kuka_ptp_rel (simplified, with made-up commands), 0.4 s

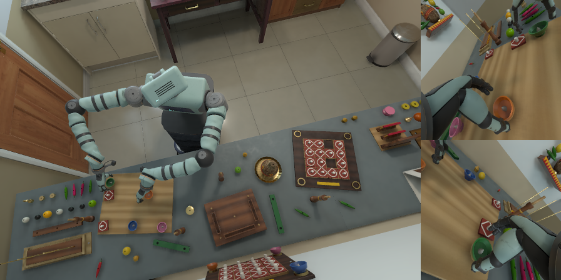R joints 96 91 -85 109 81 -56 70, 601 -343 58, 1 0 -100, 100 -2 1, 67, tips 13 0 105, 20 79 105, 5 79 105. L joints 111 26 -83 74 86 -66 68, 631 -105 64, 0 1 -100, -86 52 1, 66, tips 12 0 104, 20 -79 105, 6 -79 106. Torso joints 110. Base. Camera 665 338 1182, -33 -11 -94, -15 99 -7

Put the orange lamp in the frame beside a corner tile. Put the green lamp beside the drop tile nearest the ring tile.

R: PTP_REL {A1 -0.88, A2 1.06, A3 -0.10, A4 -0.07, A5 -0.23, A6 1.49, A7 -1.40}
R: GRIP(66.3)
L: PTP_REL {A1 -0.84, A2 -0.25, A3 -0.32, A4 0.04, A5 -1.20, A6 0.62, A7 0.32}
L: GRIP(66.2)
